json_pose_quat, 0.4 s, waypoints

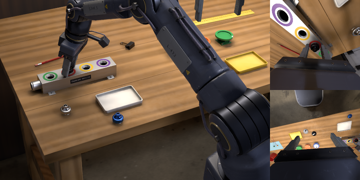R 441 67 290, 0 0 -100, 0 100 0, 110. L 641 454 56, 15 20 -97, -79 61 0, 41. Camera -518 657 876, 74 -27 -61, -33 -94 2
{"right": {"position": [0.441, 0.067, 0.290], "rotation": [0.001, 0.000, -1.000, 0.001], "gripper": 0.110}, "left": {"position": [0.641, 0.454, 0.056], "rotation": [0.115, -0.436, 0.891, 0.058], "gripper": 0.041}}

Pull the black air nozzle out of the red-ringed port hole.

{"right": {"rotation": [0.001, 0.000, -1.000, 0.000]}, "left": {"position": [0.640, 0.455, 0.056], "rotation": [0.129, -0.023, 0.991, 0.004]}}
